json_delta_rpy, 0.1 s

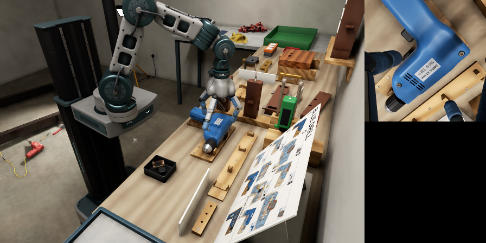R 483 180 115, 1 -1 -100, 99 14 1, 97, tips 0 -58 158, 124 0 138, 0 58 158, -124 0 138. Base. Camera 884 -538 624, -53 65 -55, 79 61 -3

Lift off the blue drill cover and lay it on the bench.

{"arm": {"position": {"x": -0.6, "y": 0.6, "z": -0.6}, "grip": 0.52, "middle": {"middle_x": 0.0, "middle_y": -2.1, "middle_z": -0.5}}}
